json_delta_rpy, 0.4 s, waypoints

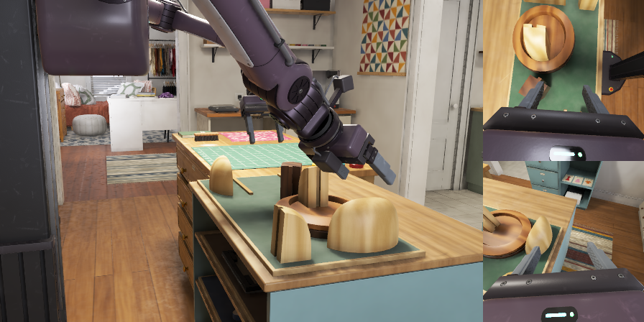R 479 -259 202, 75 21 -63, 35 -93 11, 87. L 472 220 193, 1 -48 -88, -100 1 -1, 71. Base. Camera 51 -925 382, 29 94 -20, 96 -29 1

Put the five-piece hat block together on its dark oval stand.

{"right": {"position": {"x": 56.6, "y": 96.1, "z": -55.7}, "rotation": {"roll": 5.1, "pitch": 1.7, "yaw": -18.9}, "grip": 0.73}, "left": {"position": {"x": -74.6, "y": 129.1, "z": -11.6}, "rotation": {"roll": 16.7, "pitch": 0.4, "yaw": 0.3}}}
